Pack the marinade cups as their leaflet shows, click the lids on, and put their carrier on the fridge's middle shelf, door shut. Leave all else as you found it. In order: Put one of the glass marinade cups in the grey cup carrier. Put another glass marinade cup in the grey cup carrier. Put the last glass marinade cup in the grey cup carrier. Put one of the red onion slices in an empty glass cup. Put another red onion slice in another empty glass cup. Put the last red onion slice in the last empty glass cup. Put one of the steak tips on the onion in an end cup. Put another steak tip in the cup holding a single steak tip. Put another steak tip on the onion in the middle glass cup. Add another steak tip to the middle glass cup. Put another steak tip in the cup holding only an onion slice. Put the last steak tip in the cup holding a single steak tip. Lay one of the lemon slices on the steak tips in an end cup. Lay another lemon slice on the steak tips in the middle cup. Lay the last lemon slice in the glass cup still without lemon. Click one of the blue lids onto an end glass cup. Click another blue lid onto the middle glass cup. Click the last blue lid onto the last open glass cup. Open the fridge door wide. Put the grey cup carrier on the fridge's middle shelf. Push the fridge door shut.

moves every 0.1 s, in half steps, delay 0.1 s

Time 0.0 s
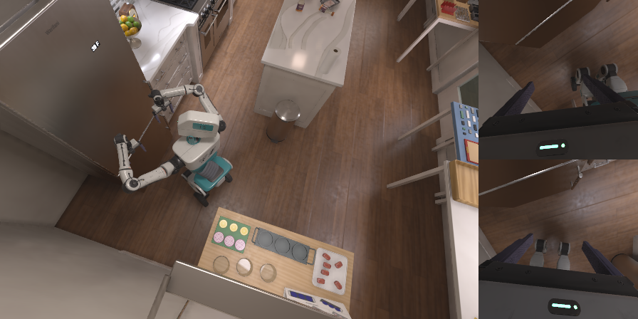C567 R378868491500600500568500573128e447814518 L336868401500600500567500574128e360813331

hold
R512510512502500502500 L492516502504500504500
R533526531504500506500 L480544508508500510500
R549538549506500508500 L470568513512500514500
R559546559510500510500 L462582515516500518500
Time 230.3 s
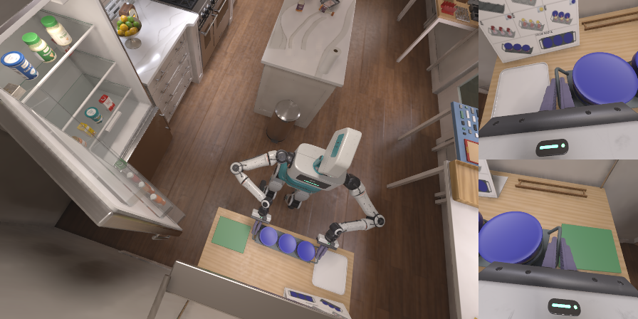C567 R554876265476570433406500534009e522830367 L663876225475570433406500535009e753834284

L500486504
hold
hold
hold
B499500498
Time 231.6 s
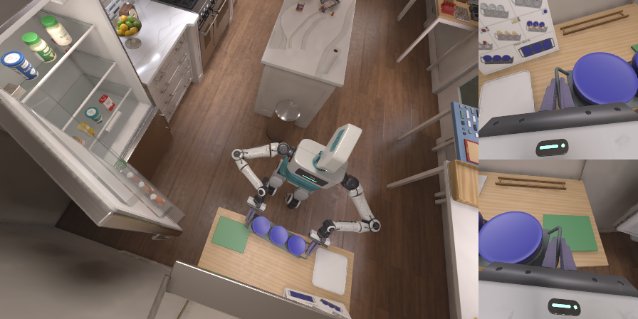C567 R541874288466570437412500548009e524828391 L643874232465570438412500548009e742833277

R500494504 B480501439
L500492504 B479501434
R501494504 B479501431
R500494503500504500500 B477502427
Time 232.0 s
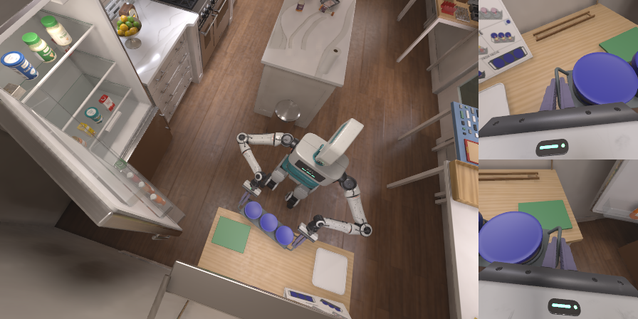C567 R531874320455570445423500564009e533828423 L619874245454570445423500564009e727833270

B476502423
B475502421
B475502419
B474502418
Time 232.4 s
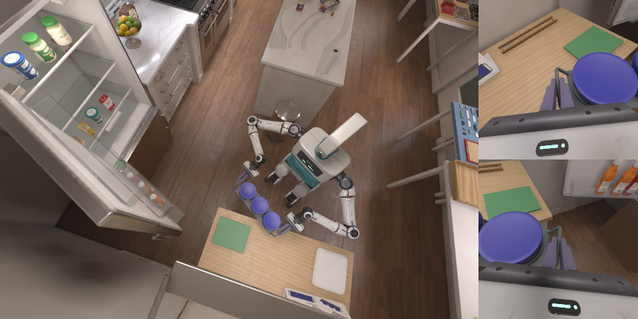C567 R526874361443570457440500580009e552828460 L595874267443570458441500580009e705833266

B474502418
L503494502499502502500 B474502418
B474502419
B475502420
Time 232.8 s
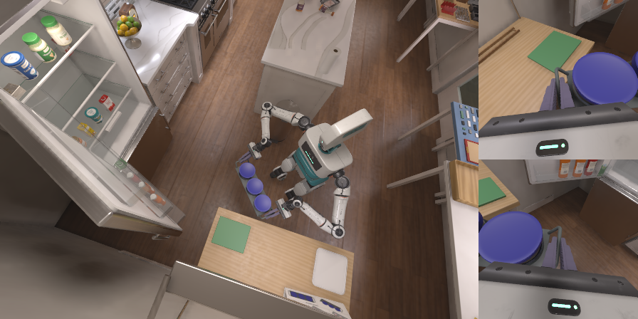C567 R532873404434570473462500593009e582828493 L575874296434570474463500593009e681833267

B476502423
L504494499 B477501426
B478501430
B479501434
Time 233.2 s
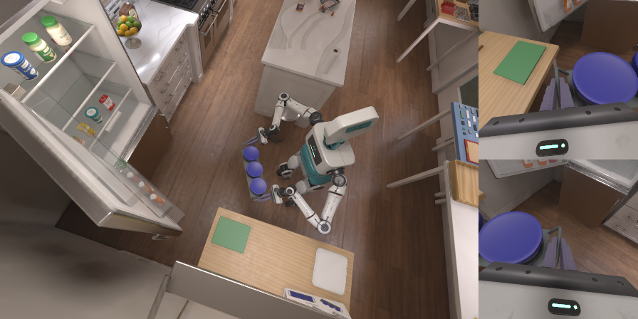C567 R547873441430570489485500599009e617828517 L564874326429570490486500599009e660833274

B481501438
R502494500 B482501444
L504494498 B484501450
B486501456
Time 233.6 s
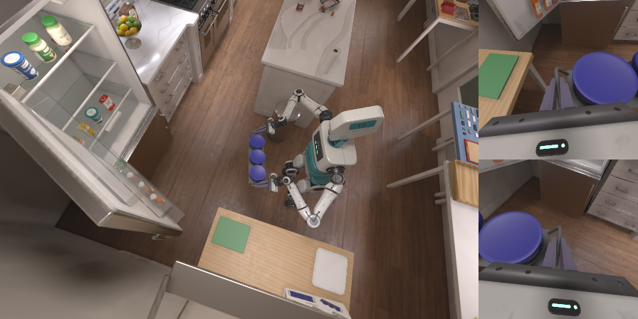C567 R565874467429570502503500600009e649828529 L560874351429570503504500600009e645833282

B489501462
R500496500500502500500 L504494498500500500500 B491500470
B493500477
B495500484
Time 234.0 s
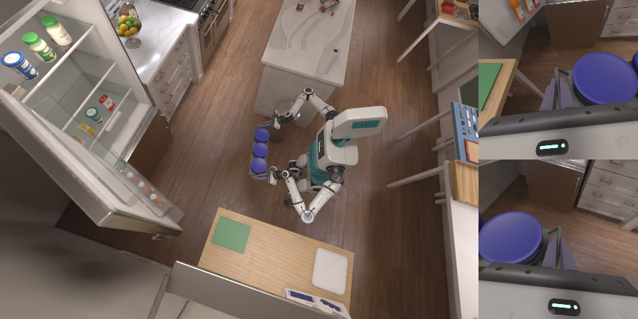C567 R577874481430570509514500599009e669828534 L560874366430570510514500599009e636833289

R502494498 L503494495 B497500492
hold
hold
hold
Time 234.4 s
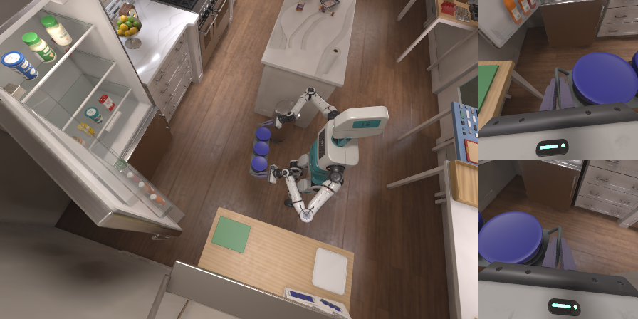C567 R580874483430570511516500599009e674828534 L560873368430570512516500599009e634833291

hold
hold
R504494499500500500500 L504494499500500500500 B501500500
B506500500
B512500499
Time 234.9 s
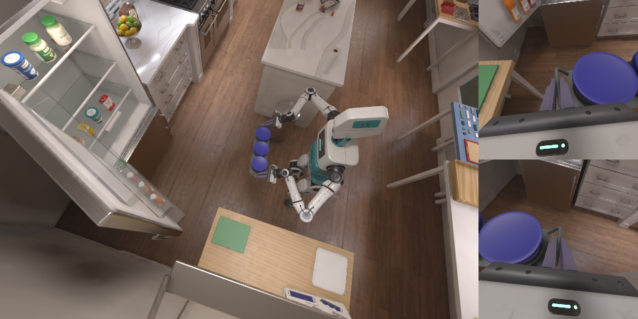C567 R580873483430571511515500599009e674828534 L560873368430571511516500599009e634833291

B518500498
B524500497
B531500497
B536500497
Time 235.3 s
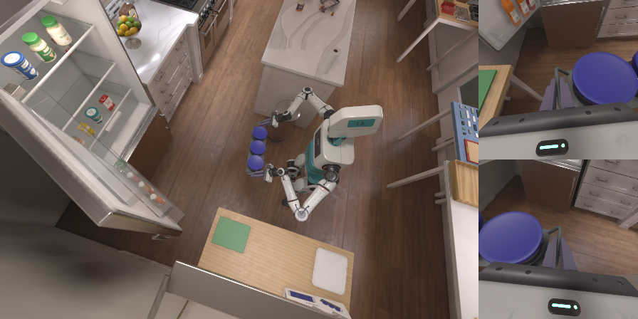C567 R571873485430571511516500599009e667828536 L551873371430570512517500599009e626832292

B541500496
B546500496
B551500495
B555499495
